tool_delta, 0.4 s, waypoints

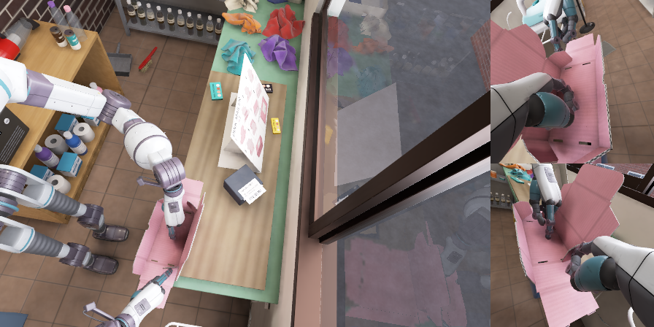R -205 1087 26, -5 97 22, 81 -9 58, 0, tips 44 96 117, 39 136 150, 8 50 80. L -159 1089 287, -5 99 15, -25 -16 95, 0, tips 44 -96 117, 40 -135 150, 7 -50 80. Base. Camera 1949, 10 90 43, 99 -11 0

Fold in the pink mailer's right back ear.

R506515496502492490500t500500500i502500500m500500500 L500500507495500500500t500501501i500496499m500500500 B500500500
